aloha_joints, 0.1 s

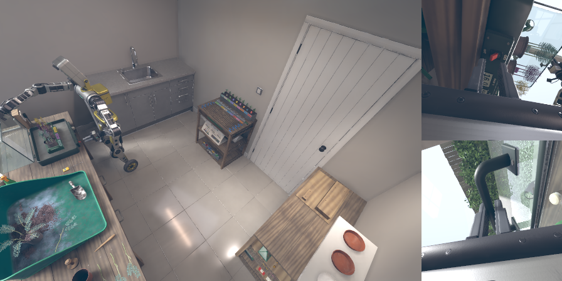R joints 101 10 -93 53 41 -47 -23, 761 -65 407, 95 4 -32, -32 6 -94, 12. L joints 11 61 -93 120 -84 -68 31, 294 171 36, 94 -30 -14, 14 -2 99, 22. Torso joints 485. Base. Camera 489 1829 1475, -57 -38 -73, -64 76 11
[0.197, 1.061, -1.632, 2.102, -1.465, -1.182, 0.535, 0.20, 1.760, 0.179, -1.621, 0.930, 0.723, -0.816, -0.401, 0.11, 0.485, 0.000, 0.000, 0.000]

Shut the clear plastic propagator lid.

[0.198, 1.062, -1.631, 2.102, -1.465, -1.182, 0.535, 0.20, 1.815, 0.246, -1.649, 1.147, 0.715, -0.963, -0.295, 0.08, 0.485, 0.000, 0.000, 0.000]
